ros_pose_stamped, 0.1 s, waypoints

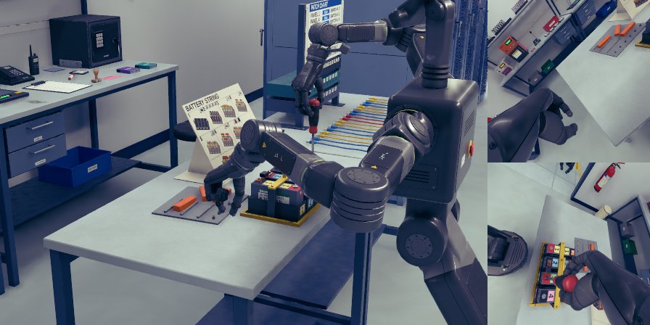R 379 -223 308, -13 -28 -95, 42 85 -31, 29, tips 15 25 124, 23 68 125, 6 71 125, -10 40 58, -21 40 53. L 366 371 201, 0 0 -100, -99 17 0, 6, tips 16 -32 124, 16 -62 126, 6 -43 74, -10 -40 66, -22 -39 59. Base. Camera -306 1658 792, 42 -85 -31, -90 -44 0
right_pose: {position: {x: 0.3789, y: -0.2232, z: 0.3081}, orientation: {x: -0.225, y: -0.962, z: 0.152, w: 0.034}}
right_gripper: {position: 0.0288}
right_thumb: {thumb_x: 0.0147, thumb_y: 0.0252, thumb_z: 0.1241}
right_index: {index_x: 0.0234, index_y: 0.0675, index_z: 0.1252}
right_middle: {middle_x: 0.0062, middle_y: 0.0706, middle_z: 0.1253}
right_ring: {ring_x: -0.0096, ring_y: 0.0404, ring_z: 0.0584}
right_little: {little_x: -0.0213, little_y: 0.0402, little_z: 0.0529}
left_pose: {position: {x: 0.3657, y: 0.3712, z: 0.2006}, orientation: {x: 0.646, y: -0.763, z: 0.000, w: 0.002}}
left_gripper: {position: 0.0060}
left_thumb: {thumb_x: 0.0155, thumb_y: -0.0319, thumb_z: 0.1240}
left_index: {index_x: 0.0159, index_y: -0.0625, index_z: 0.1257}
left_middle: {middle_x: 0.0062, middle_y: -0.0433, middle_z: 0.0739}
left_ring: {ring_x: -0.0098, ring_y: -0.0404, ring_z: 0.0656}
left_little: {little_x: -0.0216, little_y: -0.0393, little_z: 0.0595}
base: {forward: 0.0000, left: 0.0000, turn_left: 0.000}

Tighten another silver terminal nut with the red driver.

right_pose: {position: {x: 0.3791, y: -0.2233, z: 0.3086}, orientation: {x: -0.455, y: -0.877, z: 0.139, w: 0.071}}
right_gripper: {position: 0.0150}
right_thumb: {thumb_x: 0.0157, thumb_y: 0.0372, thumb_z: 0.1211}
right_index: {index_x: 0.0227, index_y: 0.0641, index_z: 0.1242}
right_middle: {middle_x: 0.0061, middle_y: 0.0625, middle_z: 0.1230}
right_ring: {ring_x: -0.0097, ring_y: 0.0412, ring_z: 0.0568}
right_little: {little_x: -0.0211, little_y: 0.0408, little_z: 0.0515}
left_pose: {position: {x: 0.3661, y: 0.3715, z: 0.2009}, orientation: {x: 0.646, y: -0.763, z: 0.000, w: 0.002}}
left_gripper: {position: 0.0055}
left_thumb: {thumb_x: 0.0154, thumb_y: -0.0317, thumb_z: 0.1240}
left_index: {index_x: 0.0158, index_y: -0.0624, index_z: 0.1257}
left_middle: {middle_x: 0.0061, middle_y: -0.0433, middle_z: 0.0740}
left_little: {little_x: -0.0211, little_y: -0.0394, little_z: 0.0588}
base: {forward: 0.0002, left: 0.0004, turn_left: -0.001}
